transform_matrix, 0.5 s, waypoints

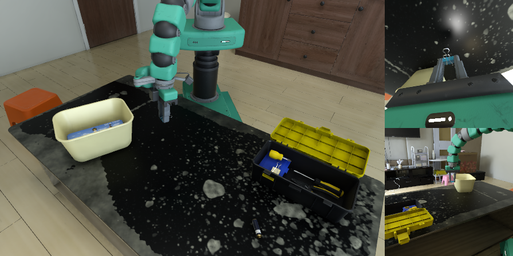R 694 -276 154, 3 -6 -100, 92 39 0, 25. Camera 1364 -265 635, -77 11 -63, 13 99 1
matrix: -0.391 0.920 0.027 0.694 0.918 0.391 -0.064 -0.276 -0.069 0.000 -0.998 0.154; gripper: 0.025

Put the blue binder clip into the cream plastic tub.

matrix: -0.394 0.919 0.001 0.629 0.919 0.394 0.002 -0.471 0.001 0.001 -1.000 0.184; gripper: 0.022
